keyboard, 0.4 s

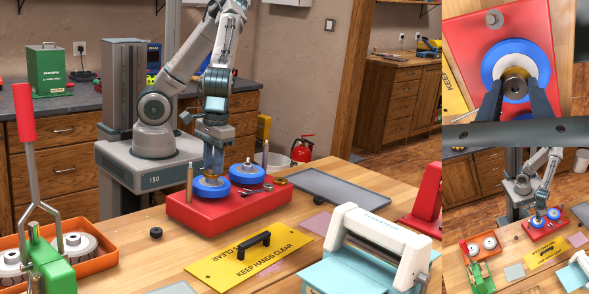R 8 459 1141, 0 100 0, -61 0 79, 30. Base. Camera 599, 2 33 94, 100 -7 0

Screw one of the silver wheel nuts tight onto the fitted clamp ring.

> d1 r1 q1 x29
